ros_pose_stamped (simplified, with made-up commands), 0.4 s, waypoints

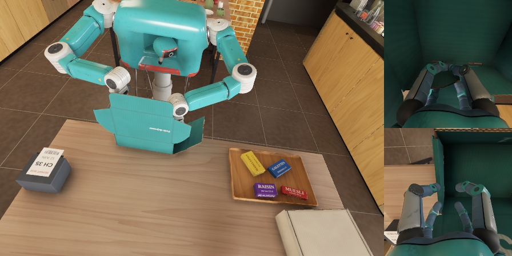R 458 -91 952, -1 -1 -100, 72 69 -1, 44, tips 0 -29 123, 28 0 123, 0 29 123, -28 0 123. L 477 134 887, 0 -1 -100, -69 -73 1, 1, tips 0 6 124, 6 0 122, 0 -9 123, -8 0 123. Base. Camera 1056 166 1636, -66 5 -75, -8 99 13
right_pose: {position: {x: 0.4577, y: -0.0910, z: 0.9524}, orientation: {x: -0.392, y: -0.920, z: 0.006, w: 0.001}}
right_gripper: {position: 0.0442}
right_thumb: {thumb_x: 0.0000, thumb_y: -0.0287, thumb_z: 0.1230}
right_index: {index_x: 0.0283, index_y: 0.0000, index_z: 0.1229}
right_middle: {middle_x: 0.0000, middle_y: 0.0289, middle_z: 0.1230}
right_ring: {ring_x: -0.0282, ring_y: 0.0000, ring_z: 0.1226}
left_pose: {position: {x: 0.4772, y: 0.1335, z: 0.8874}, orientation: {x: 0.929, y: -0.370, z: 0.003, w: 0.006}}
left_gripper: {position: 0.0010}
left_thumb: {thumb_x: 0.0000, thumb_y: 0.0056, thumb_z: 0.1238}
left_index: {index_x: 0.0060, index_y: 0.0000, index_z: 0.1223}
left_middle: {middle_x: 0.0000, middle_y: -0.0088, middle_z: 0.1228}
left_ring: {ring_x: -0.0083, ring_y: 0.0000, ring_z: 0.1227}
base: {forward: 0.0000, left: 0.0000, turn_left: 0.000}

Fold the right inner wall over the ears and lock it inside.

right_pose: {position: {x: 0.4580, y: -0.0868, z: 0.9497}, orientation: {x: -0.392, y: -0.920, z: 0.005, w: 0.001}}
right_gripper: {position: 0.0439}
right_thumb: {thumb_x: 0.0000, thumb_y: -0.0286, thumb_z: 0.1230}
right_index: {index_x: 0.0281, index_y: 0.0000, index_z: 0.1229}
right_middle: {middle_x: 0.0000, middle_y: 0.0295, middle_z: 0.1227}
right_ring: {ring_x: -0.0279, ring_y: 0.0000, ring_z: 0.1225}
left_pose: {position: {x: 0.4771, y: 0.1339, z: 0.8855}, orientation: {x: 0.929, y: -0.370, z: 0.002, w: 0.010}}
left_gripper: {position: 0.0000}
left_thumb: {thumb_x: 0.0010, thumb_y: -0.0234, thumb_z: 0.0988}
left_index: {index_x: -0.0270, index_y: 0.0060, index_z: 0.0883}
left_middle: {middle_x: 0.0030, middle_y: 0.0117, middle_z: 0.1098}
left_ring: {ring_x: 0.0178, ring_y: 0.0070, ring_z: 0.1027}
base: {forward: 0.0002, left: 0.0000, turn_left: 0.000}
